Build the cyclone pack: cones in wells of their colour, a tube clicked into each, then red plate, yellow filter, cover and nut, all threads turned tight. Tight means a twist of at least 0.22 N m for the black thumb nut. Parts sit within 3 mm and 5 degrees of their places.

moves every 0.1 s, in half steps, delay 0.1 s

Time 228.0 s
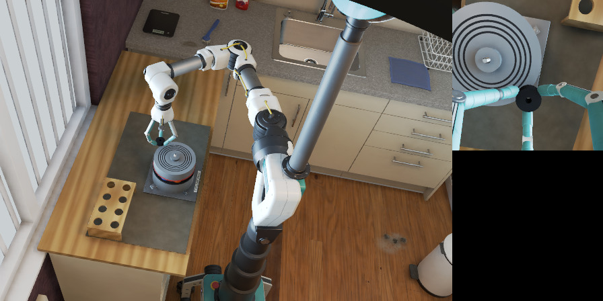C550 R486854546499600500408499540030t500479699i519511699m481510699e552785605

R571482441499450497500t500504499i492497497m509495497
R568488444499454497500t500503499i493498498m508496498
R557492455500466500500i494498498m507497498
R543494465
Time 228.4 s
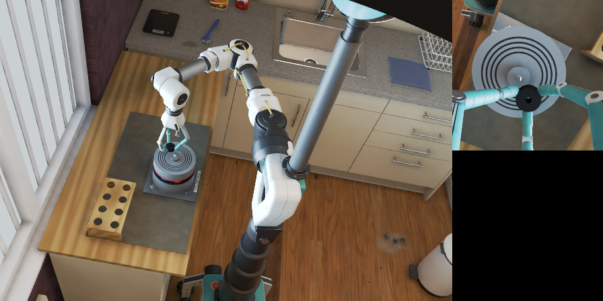C550 R496852537500600500401500517030t500479699i519511699m481510699e552784605

R528496476t500505499i492497498m510495497
Rt500506498i490496497m511494496
Ri489495497m512494496
hold
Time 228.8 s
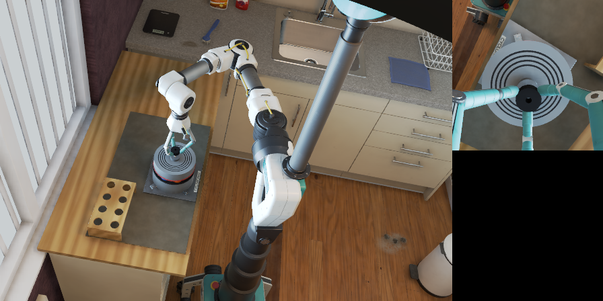C550 R500851535500600500401500513030t500479699i519511699m482510699e552784605

Rt500507499i488495497m513493496
Rt500509498i486494496m515492495
hold
R502506501t500507498i488495496m513493496
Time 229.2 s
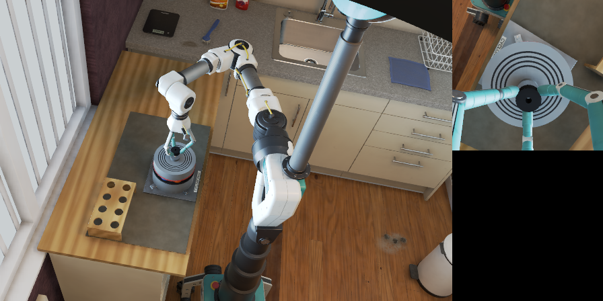C550 R500851535500600500401500513029t500480699i519511699m482510699e552784605

R502514501t500506499i490496497m511494497
R502520501t500504499i491497497m510495497
R503522499i492497498m509495497
R503522499t500503499i493498498m508496497
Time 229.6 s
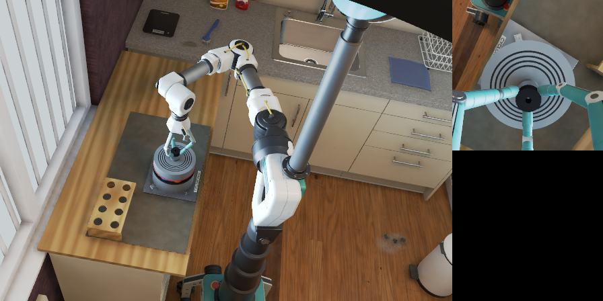C550 R500854535500600500401500513030t500479699i519511699m481510699e553785605

R503522499i494498499m508497498
R503516499i494498498
R503510499t500505499i491497498m511495497
Ri490496497m510494497
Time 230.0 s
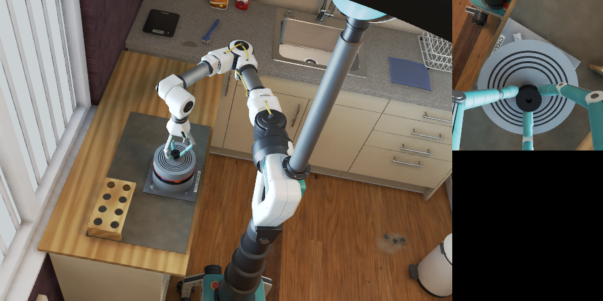C550 R500857535500600500401500513030t500479699i519511699m482511699e553785605

Rt500506499i489496497m512493497
hold
Rm511494496
R503502499500508500500t500505499i490497498m510495497e507494503
R503502499500544500500t500504499i491497498m509495497e507492503
R501502498500586500500i492497498
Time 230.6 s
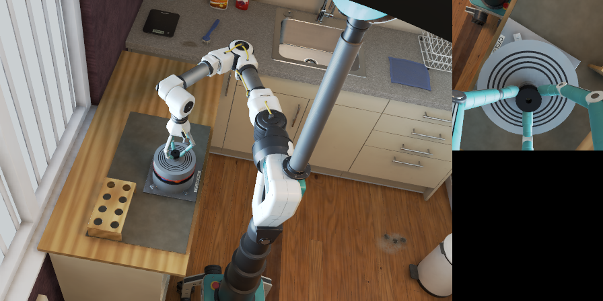C550 R500857535500600500401500514030t500479699i519511699m482511699e553785605

R503502499500622500500m508495498
R503502499500640500500i490498498m509494497
R503502499500648500500t500505499m510493497
R503502499500650500500i489498498
